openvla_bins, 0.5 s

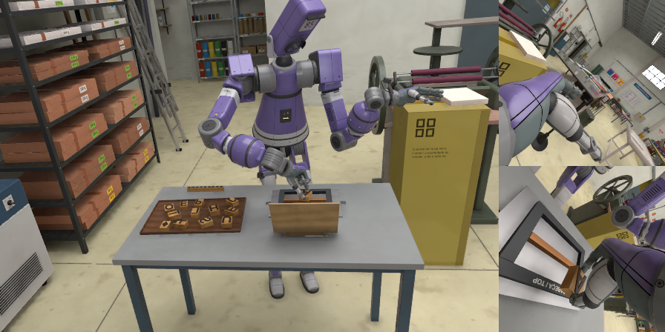R 217 102 1484, 53 83 16, 42 -42 81, 28, tips 15 17 124, 15 75 126, 6 45 63, -10 43 56. L 703 -258 1449, 78 32 -53, -62 43 -66, 96, tips 15 12 123, 21 -106 124, 4 -106 125, -13 -107 122. Base. Camera 820, -9 -90 -42

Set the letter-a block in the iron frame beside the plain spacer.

173 135 149 123 79 106 33 128 128 128 128 128 128 128 128 128 128 128 128 128 128 128 128 128 128 255 128 128 128 128 128 128 128 128 128 128 128 128 128 128 128
